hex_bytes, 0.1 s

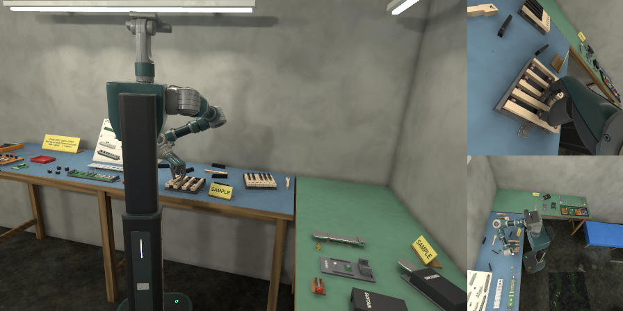R -275 539 1363, -3 99 -11, 96 0 -28, 16, tips 14 30 125, 23 61 126, 6 62 125, -10 43 57, -22 42 51. Base. Camera 590, 1 28 96, 100 -5 0

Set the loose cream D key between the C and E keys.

8008017F4800800800D25800800800800800800800800800801801812800800800800800800
